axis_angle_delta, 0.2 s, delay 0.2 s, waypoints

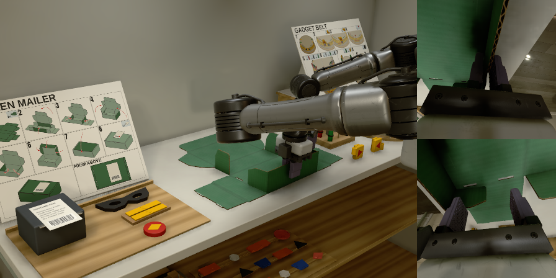R 557 -115 77, -1 0 -100, 100 0 -1, 73. L 478 5 42, 0 0 -100, -100 0 0, 14. Base. Camera -373 1031 673, 71 -59 -38, -63 -77 2

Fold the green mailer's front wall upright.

right position: -0.5 0.0 -0.9; rotation: -0.29 -0.82 0.49 0.4; gripper: 7.4
left position: -0.2 0.0 -2.3; rotation: -0.46 -0.17 0.87 0.3; gripper: 0.0
base: 0.0 0.0 0.0
